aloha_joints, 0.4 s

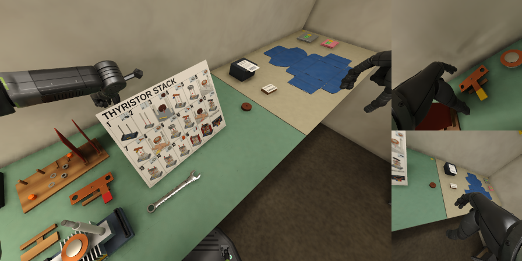R joints 105 86 -71 116 -95 85 -150, 408 -403 314, 0 0 -100, 100 0 0, 70, tips 15 4 124, 24 89 125, 7 89 125, -10 40 66, -22 39 59. L joints 103 44 -113 91 59 -85 97, 563 335 112, -9 11 -99, -67 -74 -2, 96, tips 15 12 123, 24 -106 124, 7 -106 125, -10 -40 66, -21 -39 59. Torso joints 258. Base. Head 0 48. Camera 105 -1 560, 62 0 -79, 0 -100 0
[1.803, 0.766, -1.972, 1.584, 1.023, -1.479, 1.696, 1.00, 0.015, 0.012, 0.123, 0.024, -0.106, 0.124, 0.007, -0.106, 0.125, -0.010, -0.040, 0.066, -0.021, -0.039, 0.059, 1.840, 1.510, -1.240, 2.029, -1.650, 1.477, -2.619, 0.72, 0.015, 0.004, 0.124, 0.024, 0.089, 0.125, 0.007, 0.089, 0.125, -0.010, 0.040, 0.066, -0.022, 0.039, 0.059, 0.258, 0.000, 0.000, 0.000, 0.000, 0.837]

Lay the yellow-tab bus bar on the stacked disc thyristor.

[1.693, 0.642, -1.989, 1.403, 1.009, -1.436, 1.783, 1.00, 0.015, 0.012, 0.123, 0.024, -0.106, 0.124, 0.007, -0.106, 0.125, -0.010, -0.040, 0.065, -0.021, -0.039, 0.059, 1.839, 1.511, -1.241, 2.031, -1.650, 1.476, -2.620, 0.72, 0.015, 0.004, 0.124, 0.024, 0.089, 0.125, 0.007, 0.089, 0.125, -0.010, 0.040, 0.066, -0.021, 0.039, 0.059, 0.259, 0.000, 0.000, 0.000, 0.002, 0.837]
